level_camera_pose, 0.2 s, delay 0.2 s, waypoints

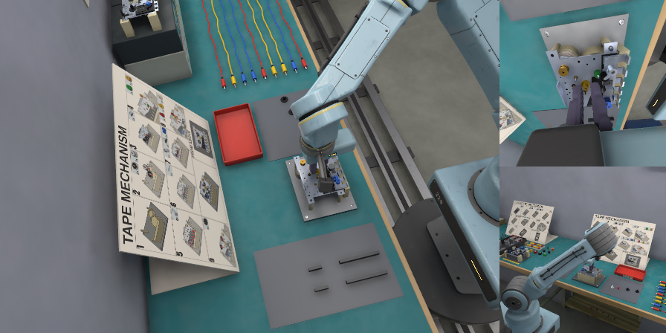R 63 718 419, 0 100 -1, 96 0 29, 11. Camera 791, -10 85 51, 99 12 0
R516680355500600499596500529011

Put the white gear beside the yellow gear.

R516676356500600499595500531011
